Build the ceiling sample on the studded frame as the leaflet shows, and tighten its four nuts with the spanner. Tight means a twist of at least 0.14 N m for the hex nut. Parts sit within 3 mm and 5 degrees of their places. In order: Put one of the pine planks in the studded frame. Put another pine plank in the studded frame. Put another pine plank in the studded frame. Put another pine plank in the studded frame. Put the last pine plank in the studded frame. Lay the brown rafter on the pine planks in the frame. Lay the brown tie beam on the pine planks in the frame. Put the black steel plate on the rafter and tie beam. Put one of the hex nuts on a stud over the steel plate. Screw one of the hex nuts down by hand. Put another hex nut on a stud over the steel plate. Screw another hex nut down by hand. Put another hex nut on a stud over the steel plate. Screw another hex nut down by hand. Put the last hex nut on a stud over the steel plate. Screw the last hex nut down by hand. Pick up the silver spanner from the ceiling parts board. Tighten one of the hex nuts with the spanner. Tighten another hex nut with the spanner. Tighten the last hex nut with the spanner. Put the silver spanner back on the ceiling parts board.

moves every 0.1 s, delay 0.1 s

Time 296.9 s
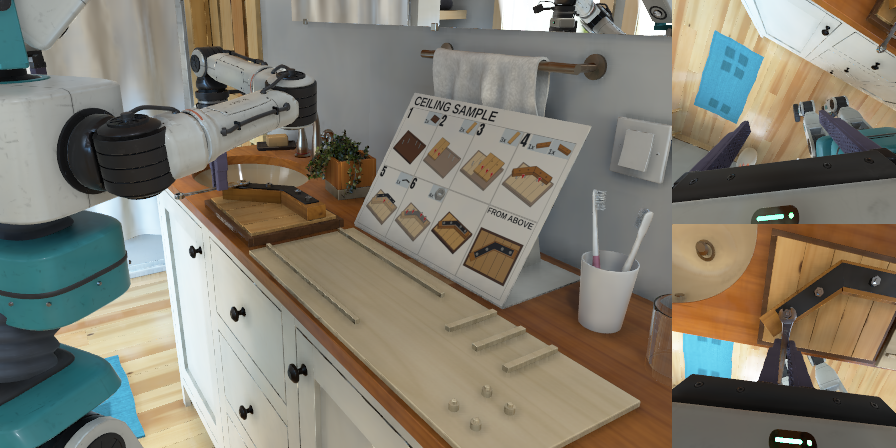C521 R433594553500600499547500412013e479537495 L337557544500600500591500458128e268516528

R496500509501519500500e493498505
R497500509501519500500e493499505
R498499509500518500500
R499500507500514500500
R500500505501509500500
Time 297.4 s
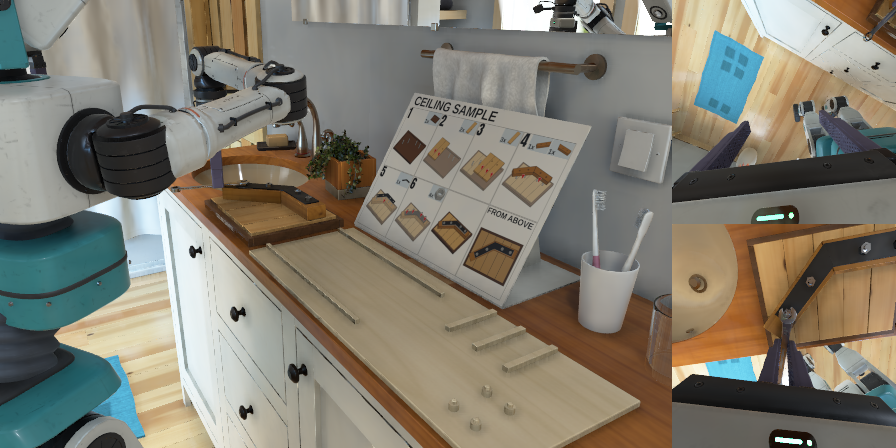C521 R432594557500600499517499402013e475536497 L337557544500600500591500458128e268516528

R500500503501507500500
R500500503501507500500
R500500504500507500500
R500500504500507500500
R500500503500507500500
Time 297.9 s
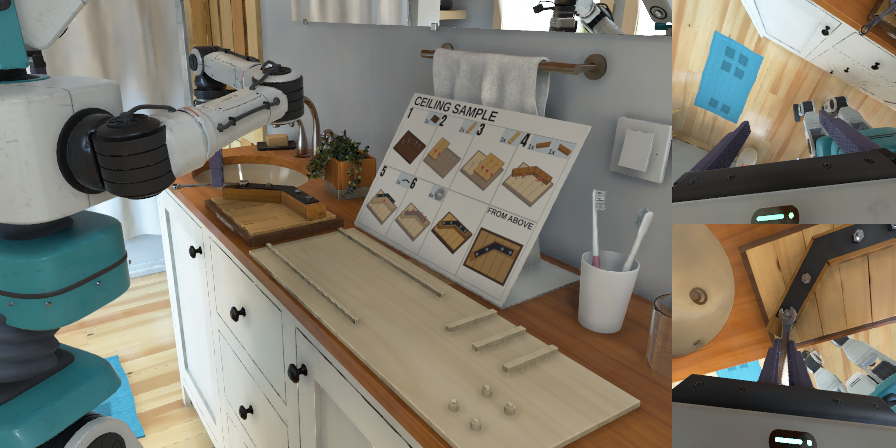C521 R431594559499600500506500400013e474536498 L337557544500600500591500458128e268516528

R501500503500507500500
R501500503500507500500
R501500504500507500500
R501500504500507500500
R501500503500507500500
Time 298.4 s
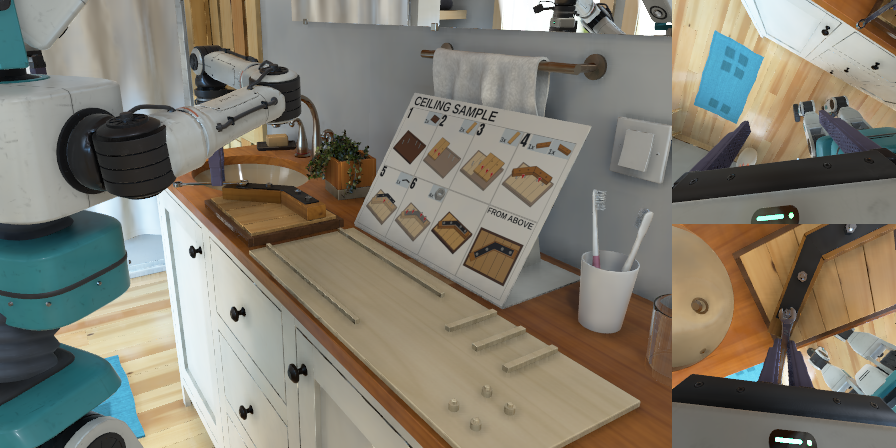C521 R431594561499600499495499400013e473536499 L337557544500600500591500458128e268516528

R501500503501506499500
R501500502501506499500
R501500502501505500500
R501500502500505500500
R501500502500506500500
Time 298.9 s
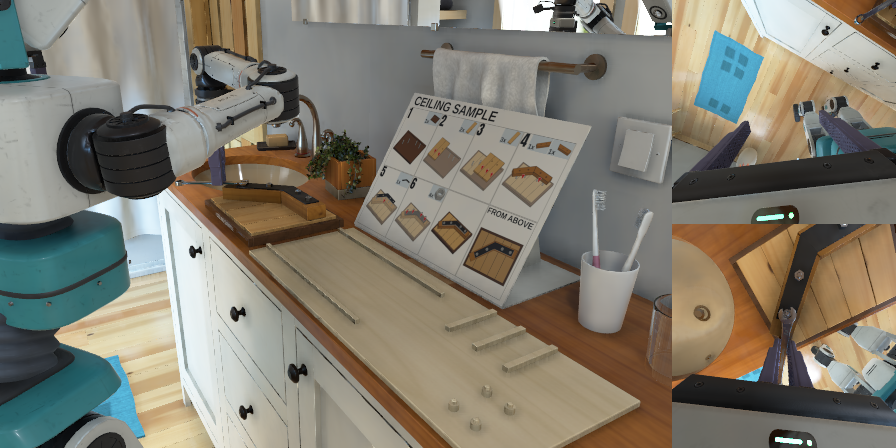C521 R431594562499600500488500401013e472536499 L337557544500600500591500458128e268516528

R501500502500505500500
hold
hold
hold
R500500499500498500500
R500499497500495500500
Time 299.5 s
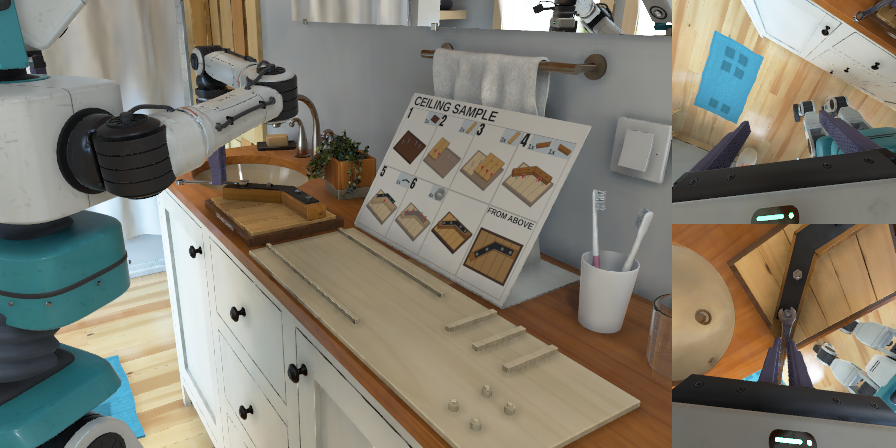C521 R431594562499600500486500401013e472536499 L337557544500600500591500458128e268516528

R498499497
R496499498500498500500
R494498498
R494497498
R494498498
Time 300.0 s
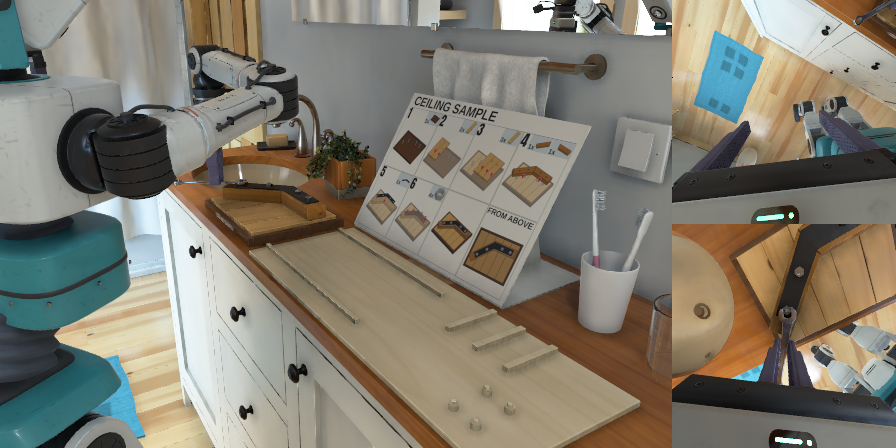C521 R429594561500600500490500400013e472536499 L337557544500600500591500458128e268516528

R495498499
R497498500
hold
hold
R501495499500497500500
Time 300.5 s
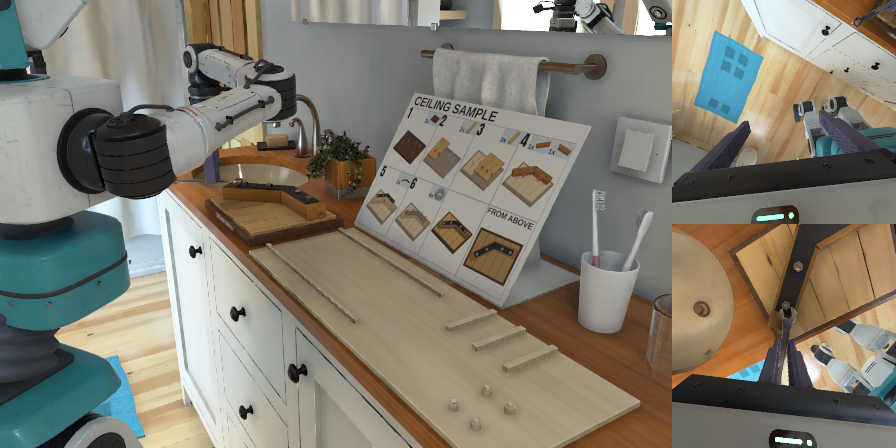C521 R428593561499600500490500401013e471536500 L337557544500600500591500458128e268516528

R503491498500494500500
R507493496500489500500
R511498495500485500500
R513500494500483500500e510497494
R512500493499482500500
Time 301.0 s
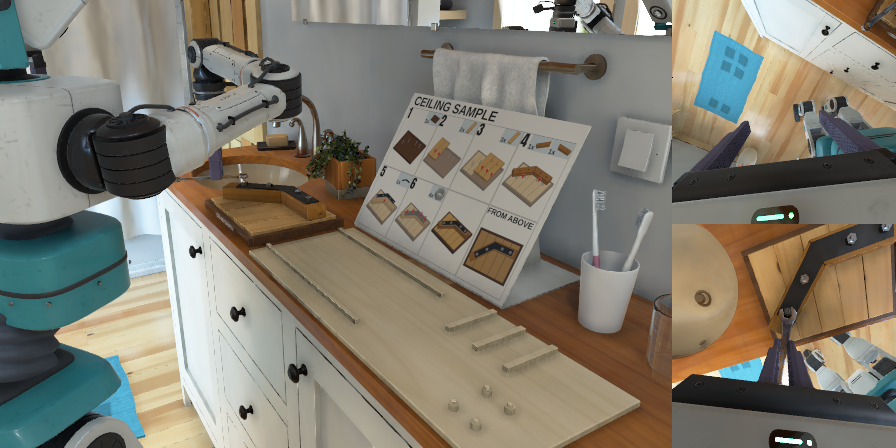C521 R432591559499600500513500401013e475534497 L337557544500600500591500458128e268516528

R512499494500482499500
R512500494500482500500
R513500494499482500500
R513500494499481500500
R512500494500481500500
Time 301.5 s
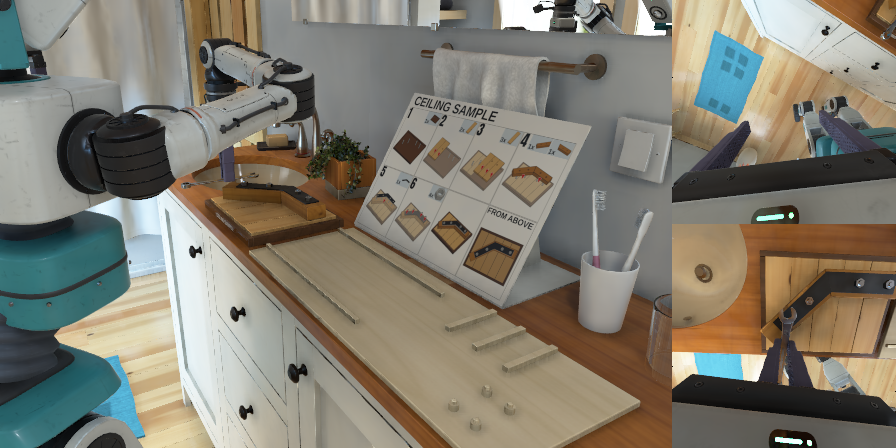C521 R439591555500600499547500412013e480535493 L337557544500600500591500458128e268516528

R513500494500482500500
R512500494500482500500
R512499494500482500500
R512499493500481500500
R513500493500481500500
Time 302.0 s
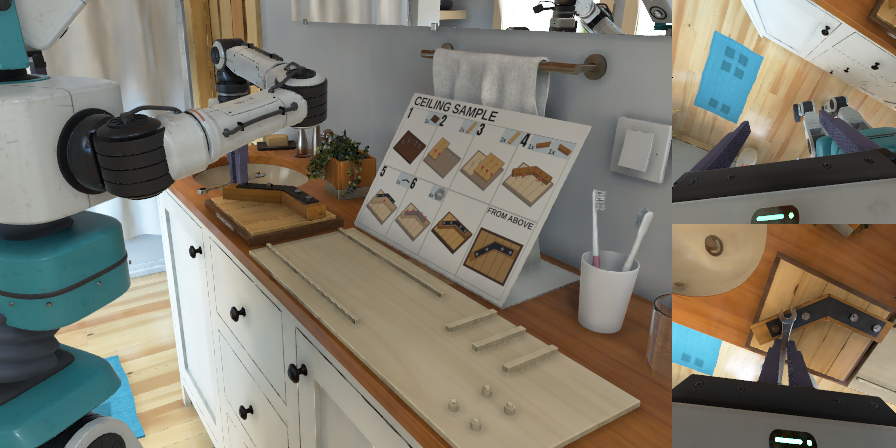C521 R446590552500600500575500434013e486537489 L337557544500600500591500458128e268516528

R513500494500482500500e509497491
R512500494499482500500e507497493
R512499494500482499500
R512500494500482500500
R513500494500481500500
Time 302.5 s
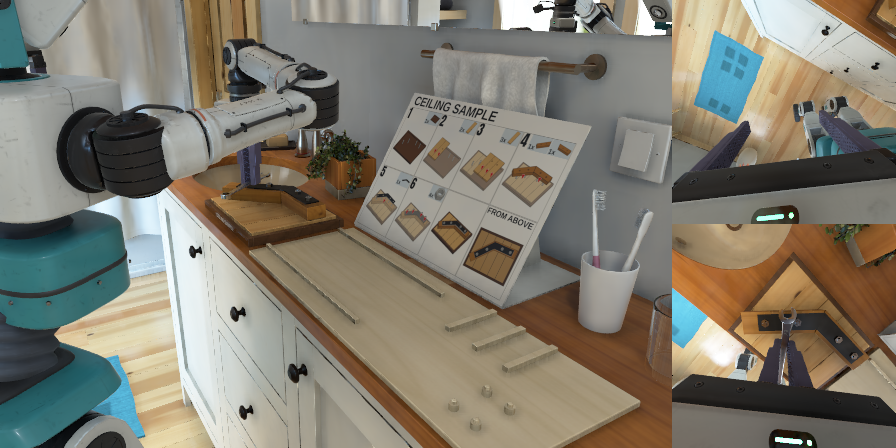C521 R453591548500600500593500464013e490537484 L337557544500600500591500458128e268516528

R513500494500481500500
R512499494500482500500
R512499494499482500500
R513500494500482499500
R512500494500482500500
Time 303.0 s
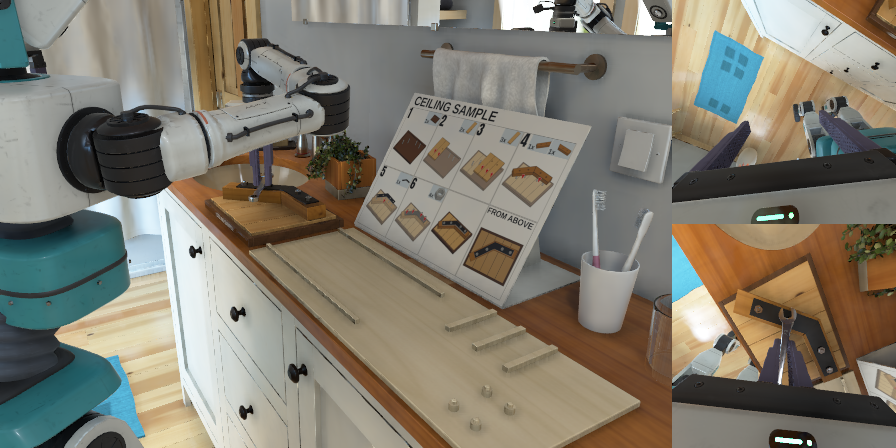C521 R460590545500600500600500499013e494538480 L337557544500600500591500458128e268516528

R511500494500483500500
R510500494500484500500
R508502496500488500500
R506503498499492500500
R503502499
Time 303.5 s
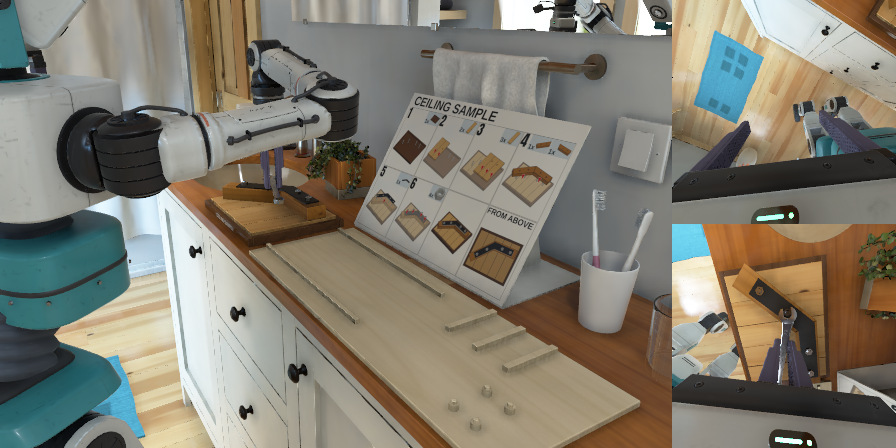C521 R465591542500600500597500525013e497539476 L337557544500600500591500458128e268516528

hold
hold
hold
R499503499503500495500
R498505499506500491500e502495496
R499505499507500489500
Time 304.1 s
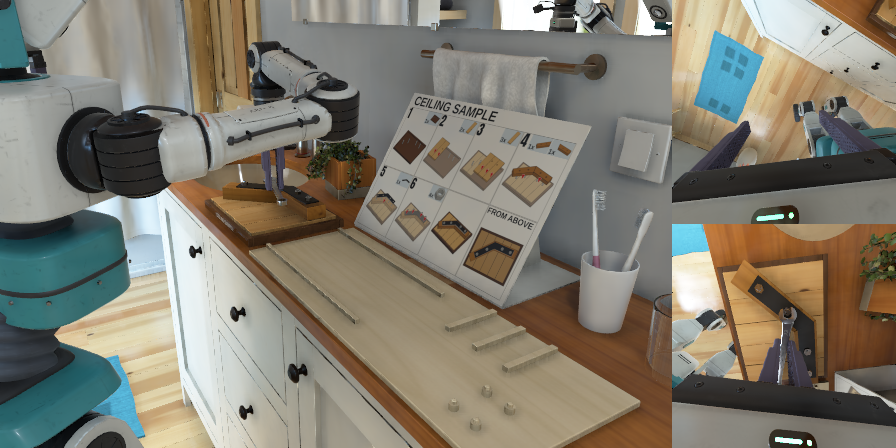C521 R465593542505600502596494526013e497538476 L337557544500600500591500458128e268516528

R500504500506500490500
R501503501
R501502501501500499500
R502501501500500501500
R502500501499500502500
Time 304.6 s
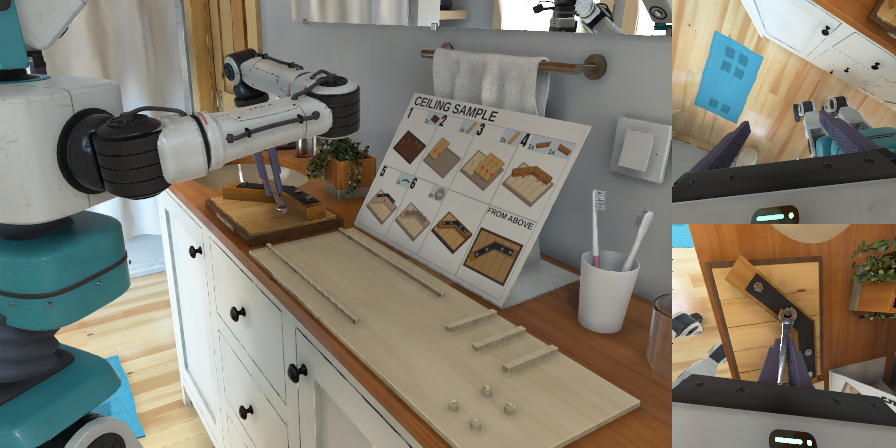C521 R465594542516598510595482525013e498538475 L337557544500600500591500458128e268516528

R501499501496500507500
R500499500493500511500
R499500500494500509500
R499500501497501506500
R498500501
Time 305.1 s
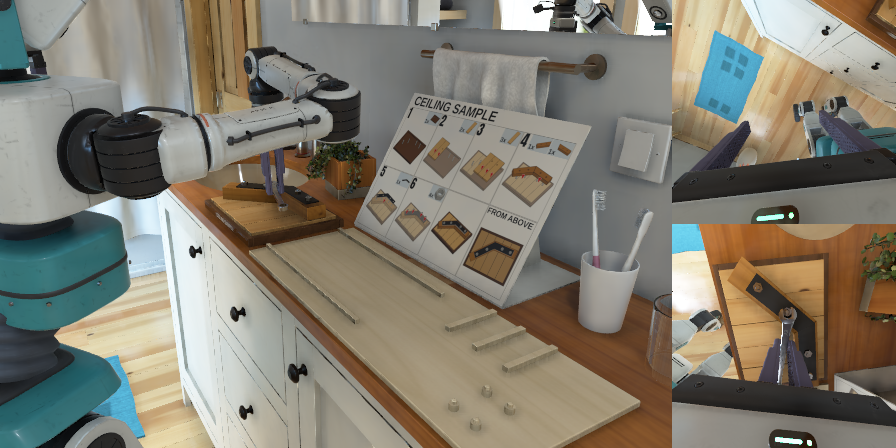C521 R465594542502600501597498526013e497540476 L337557544500600500591500458128e268516528

R499500501
hold
R500500500499500500500
R500500500
hold
